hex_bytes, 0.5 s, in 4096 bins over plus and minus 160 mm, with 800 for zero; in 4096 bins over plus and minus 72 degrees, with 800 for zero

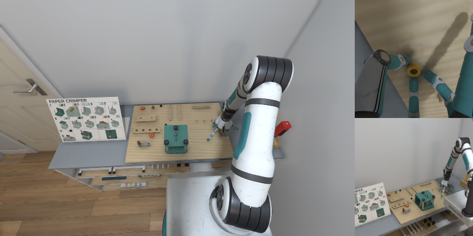R 290 868 527, 0 100 0, -37 0 93, 37, tips 0 -26 146, 113 -36 129, 16 21 146, -15 21 147, -112 -37 130. Base. Camera 905, 0 81 59, 100 0 0

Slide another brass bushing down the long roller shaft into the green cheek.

800800800800800800E2280086D8038008008007C97B28048377BC804800800800800800800
